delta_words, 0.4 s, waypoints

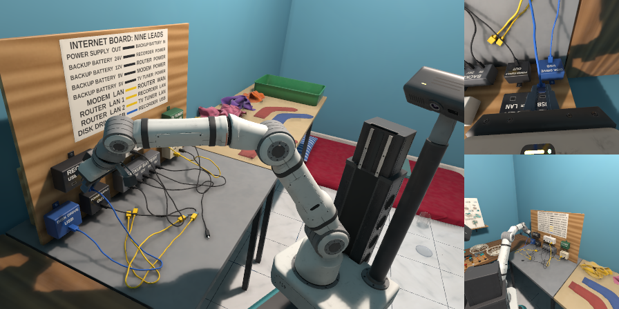R -341 505 702, -51 83 23, -40 0 -91, 15. Base. Camera 1457, 5 47 88, 100 -10 0

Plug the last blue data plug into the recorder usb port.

R left 15 down 6 away 6 tipaway 0 close 15 B500500500
